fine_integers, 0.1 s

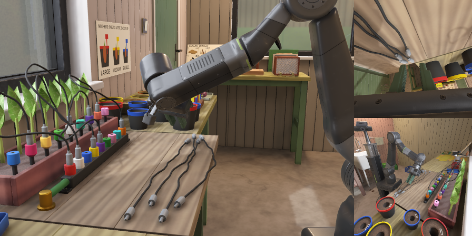R 495 -267 80, -24 -67 -70, 89 -44 12, 24. Base. Camera 522 716 314, -2 -98 -22, -100 2 0
49511,-26739,8008,21721,12664,-8002,2414,0,0,0

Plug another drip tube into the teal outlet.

48638,-26704,6038,20175,13526,-9723,2414,17,6,-3
